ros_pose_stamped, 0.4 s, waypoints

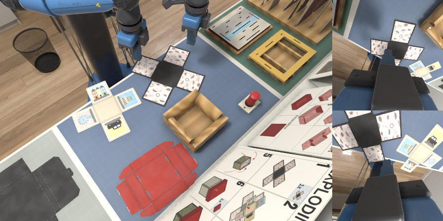R 342 -21 148, -1 0 -100, 44 -90 0, 0. L 410 165 148, 0 -1 -100, 45 -89 0, 0. Base. Camera 773 -250 694, -35 28 -89, 65 76 -1
right_pose: {position: {x: 0.3424, y: -0.0208, z: 0.1482}, orientation: {x: 0.974, y: 0.228, z: -0.003, w: 0.000}}
right_gripper: {position: 0.0000}
left_pose: {position: {x: 0.4098, y: 0.1653, z: 0.1479}, orientation: {x: 0.973, y: 0.229, z: -0.002, w: 0.002}}
left_gripper: {position: 0.0000}
base: {forward: 0.0000, left: 0.0000, turn_left: 0.000}

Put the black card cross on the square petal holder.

right_pose: {position: {x: 0.3401, y: -0.0217, z: 0.1491}, orientation: {x: 0.974, y: 0.227, z: -0.001, w: 0.000}}
left_pose: {position: {x: 0.4077, y: 0.1644, z: 0.1490}, orientation: {x: 0.973, y: 0.229, z: -0.001, w: 0.002}}
base: {forward: 0.0091, left: 0.0042, turn_left: 0.023}
